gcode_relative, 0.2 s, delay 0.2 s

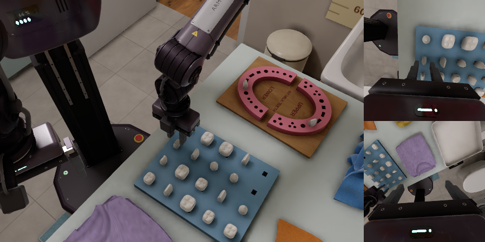R 488 -132 332, 1 1 -100, 1 -100 -1, 110. L 362 170 74, 0 0 -100, 89 45 0, 29. Base. Camera 788 -42 831, -50 27 -82, 49 87 -1

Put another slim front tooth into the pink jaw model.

T2 G91 G1 X-0.7 Y0.3 Z-14.3
